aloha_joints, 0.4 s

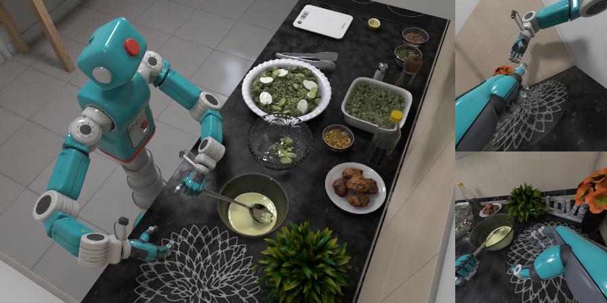R joints 65 73 -37 74 -61 74 -149, 385 -286 1100, 0 87 -50, 96 -13 -23, 41, tips 10 6 82, 14 56 82, 3 56 82, -8 56 81, -18 58 72. L joints 58 11 -59 85 97 -42 -21, 333 -143 1002, -23 -65 -73, -35 75 -56, 0, tips 36 -66 51, 15 -31 37, 3 -30 35, -8 -28 32, -20 -28 31. Torso joints 382. Camera 719 -502 1936, -31 49 -82, 88 48 -4
[1.016, 0.189, -1.026, 1.485, 1.689, -0.729, -0.366, 0.00, 0.036, -0.066, 0.051, 0.015, -0.031, 0.037, 0.003, -0.030, 0.035, -0.008, -0.028, 0.032, -0.020, -0.028, 0.031, 1.136, 1.277, -0.643, 1.287, -1.072, 1.284, -2.600, 0.65, 0.010, 0.006, 0.082, 0.014, 0.056, 0.082, 0.003, 0.056, 0.082, -0.008, 0.056, 0.081, -0.018, 0.058, 0.072, 0.382]

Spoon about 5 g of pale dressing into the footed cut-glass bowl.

[1.006, 0.188, -1.026, 1.481, 1.689, -0.726, -0.382, 0.00, 0.036, -0.066, 0.051, 0.015, -0.034, 0.036, 0.003, -0.033, 0.034, -0.009, -0.031, 0.030, -0.020, -0.029, 0.030, 1.135, 1.277, -0.643, 1.287, -1.072, 1.284, -2.600, 0.65, 0.010, 0.005, 0.082, 0.014, 0.055, 0.083, 0.003, 0.056, 0.082, -0.008, 0.056, 0.081, -0.018, 0.058, 0.072, 0.382]
